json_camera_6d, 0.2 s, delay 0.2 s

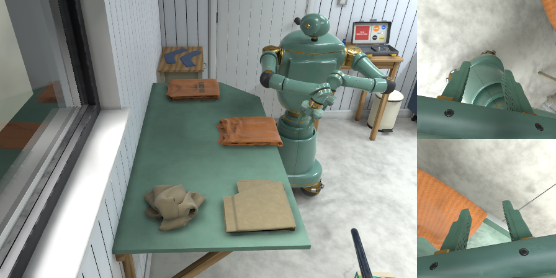R 495 -74 1817, -33 77 54, 72 58 -38, 46. L 602 -156 1935, -34 77 54, -71 -58 39, 46. Base. Camera 1039, 0 -83 -55
{"right": {"position": [0.495, -0.074, 1.817], "rotation": [0.605, -0.262, 0.752, 0.722, 0.578, -0.380], "gripper": 0.046}, "left": {"position": [0.602, -0.156, 1.935], "rotation": [-0.614, 0.256, -0.746, -0.713, -0.584, 0.387], "gripper": 0.046}, "base": [0.000, 0.000, 0.000]}

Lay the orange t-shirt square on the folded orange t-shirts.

{"right": {"position": [0.472, -0.056, 1.825], "rotation": [0.414, -0.344, 0.843, 0.769, 0.627, -0.122], "gripper": 0.052}, "left": {"position": [0.542, -0.147, 1.954], "rotation": [-0.424, 0.335, -0.841, -0.761, -0.635, 0.132], "gripper": 0.052}, "base": [0.000, 0.000, 0.000]}
